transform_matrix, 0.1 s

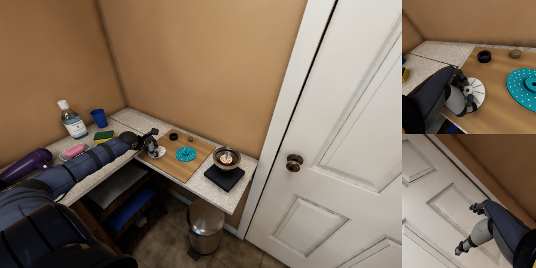R 519 -397 474, 98 22 2, 21 -96 18, 96, tips 15 -12 123, 21 106 124, 4 106 125, -13 107 122, -28 104 102. L 517 566 8, 27 -26 -93, -70 -71 0, 12, tips 17 -27 106, 18 -63 107, 6 -44 70, -10 -40 62, -21 -39 56. Base. Head 33 38. Camera 123 47 596, 66 43 -61, 55 -84 0
right matrix: -0.056 0.214 0.975 0.519 0.168 -0.961 0.221 -0.397 0.984 0.176 0.018 0.474; gripper: 0.096; thumb: 0.015 -0.012 0.123; index: 0.021 0.106 0.124; middle: 0.004 0.106 0.125; ring: -0.013 0.107 0.122; little: -0.028 0.104 0.102
left matrix: 0.662 -0.701 0.265 0.517 -0.652 -0.713 -0.258 0.566 0.370 -0.002 -0.929 0.008; gripper: 0.012; thumb: 0.017 -0.027 0.106; index: 0.018 -0.063 0.107; middle: 0.006 -0.044 0.070; ring: -0.010 -0.040 0.062; little: -0.021 -0.039 0.056
base: 0.000 0.000 0.000
head: 0.578 0.659

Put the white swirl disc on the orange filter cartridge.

right matrix: -0.057 0.214 0.975 0.519 0.168 -0.961 0.221 -0.397 0.984 0.176 0.018 0.474
left gripper: 0.000; thumb: 0.017 -0.030 0.105; index: 0.018 -0.060 0.106; middle: 0.006 -0.044 0.068; ring: -0.010 -0.040 0.060; little: -0.021 -0.039 0.055
